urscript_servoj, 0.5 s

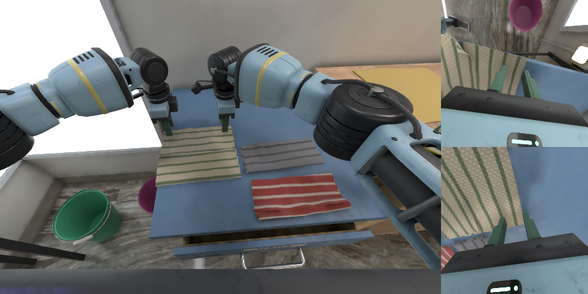R joints 117 -2 -93 43 -90 85 -50, 639 -13 150, 0 0 -100, 99 10 0, 36. L joints 114 27 -87 73 85 -89 -37, 613 173 156, -1 -1 -100, 99 11 -1, 34. Torso joints 356. Base. Head 0 52. Camera 207 0 571, 62 0 -79, 0 -100 0
servoj([2.0361, -0.0344, -1.6203, 0.7569, -1.5793, 1.4896, -0.8793]) # right
rq_move(172) # right
servoj([1.9950, 0.4681, -1.5196, 1.2792, 1.4855, -1.5449, -0.6532]) # left
rq_move(177) # left
set_torso([0.356])
set_base([0.000, 0.000, 0.0000])
set_head([-0.0001, 0.9062])

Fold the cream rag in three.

servoj([2.0130, -0.0125, -1.6304, 0.7920, -1.5905, 1.4659, -0.8644]) # right
servoj([1.9822, 0.4653, -1.5519, 1.2709, 1.4863, -1.5052, -0.6553]) # left
set_base([0.000, 0.000, -0.0001])
